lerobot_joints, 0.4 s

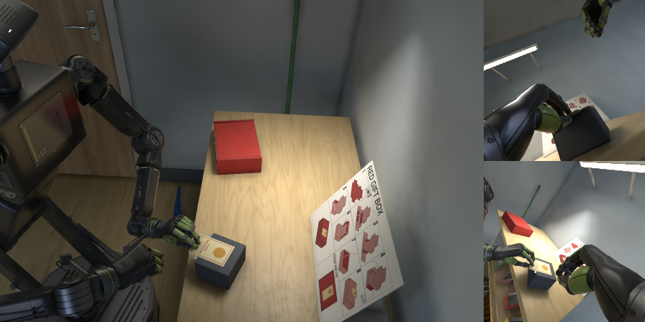R joints 32 60 -35 104 116 -42 -54, 483 -187 996, 24 48 -84, 40 74 54, 0, tips 16 43 123, 25 51 126, 6 49 125, -10 42 60, -21 40 55. L joints 35 14 -95 74 -81 -82 125, 505 -7 858, 96 -14 -26, -26 2 -97, 0, tips 16 -40 124, 21 -52 125, 4 -51 123, -10 -40 66, -21 -39 60. Torso joints 458. Base. Camera 861 -698 1888, -22 71 -67, 95 31 2
{"right_j1.pos": 31.6, "right_j2.pos": 60.2, "right_j3.pos": -34.8, "right_j4.pos": 103.6, "right_j5.pos": 116.0, "right_j6.pos": -42.4, "right_j7.pos": -53.9, "right_grip.pos": 0, "right_thumb_x.pos": 16.3, "right_thumb_y.pos": 43.2, "right_thumb_z.pos": 122.6, "right_index_x.pos": 24.8, "right_index_y.pos": 51.0, "right_index_z.pos": 125.5, "right_middle_x.pos": 5.6, "right_middle_y.pos": 49.1, "right_middle_z.pos": 124.8, "right_ring_x.pos": -9.7, "right_ring_y.pos": 41.8, "right_ring_z.pos": 60.2, "right_little_x.pos": -21.4, "right_little_y.pos": 40.3, "right_little_z.pos": 54.5, "left_j1.pos": 35.1, "left_j2.pos": 14.4, "left_j3.pos": -95.3, "left_j4.pos": 73.8, "left_j5.pos": -81.0, "left_j6.pos": -82.5, "left_j7.pos": 125.1, "left_grip.pos": 0, "left_thumb_x.pos": 15.8, "left_thumb_y.pos": -40.0, "left_thumb_z.pos": 124.2, "left_index_x.pos": 21.2, "left_index_y.pos": -51.5, "left_index_z.pos": 124.8, "left_middle_x.pos": 3.9, "left_middle_y.pos": -51.5, "left_middle_z.pos": 122.8, "left_ring_x.pos": -9.8, "left_ring_y.pos": -40.5, "left_ring_z.pos": 66.1, "left_little_x.pos": -21.3, "left_little_y.pos": -39.0, "left_little_z.pos": 59.8, "t1.pos": 457.6, "forward.pos": 0.0, "left.pos": 0.0, "turn_left.pos": 0.0}

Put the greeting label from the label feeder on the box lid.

{"right_j1.pos": 31.6, "right_j2.pos": 60.3, "right_j3.pos": -34.8, "right_j4.pos": 103.8, "right_j5.pos": 116.0, "right_j6.pos": -42.3, "right_j7.pos": -53.8, "right_grip.pos": 0, "right_thumb_x.pos": 16.3, "right_thumb_y.pos": 42.8, "right_thumb_z.pos": 123.0, "right_index_x.pos": 23.9, "right_index_y.pos": 49.4, "right_index_z.pos": 124.7, "right_middle_x.pos": 5.6, "right_middle_y.pos": 48.6, "right_middle_z.pos": 124.5, "right_ring_x.pos": -9.8, "right_ring_y.pos": 41.8, "right_ring_z.pos": 59.3, "right_little_x.pos": -21.5, "right_little_y.pos": 40.2, "right_little_z.pos": 54.5, "left_j1.pos": 34.9, "left_j2.pos": 15.7, "left_j3.pos": -95.2, "left_j4.pos": 77.2, "left_j5.pos": -80.9, "left_j6.pos": -82.9, "left_j7.pos": 123.0, "left_grip.pos": 0, "left_thumb_x.pos": 14.8, "left_thumb_y.pos": -46.6, "left_thumb_z.pos": 122.0, "left_index_x.pos": 20.3, "left_index_y.pos": -56.7, "left_index_z.pos": 126.0, "left_middle_x.pos": 4.6, "left_middle_y.pos": -52.6, "left_middle_z.pos": 124.8, "left_ring_x.pos": -9.8, "left_ring_y.pos": -40.6, "left_ring_z.pos": 65.6, "left_little_x.pos": -21.5, "left_little_y.pos": -39.3, "left_little_z.pos": 59.5, "t1.pos": 457.6, "forward.pos": 0.0, "left.pos": 0.0, "turn_left.pos": 0.0}
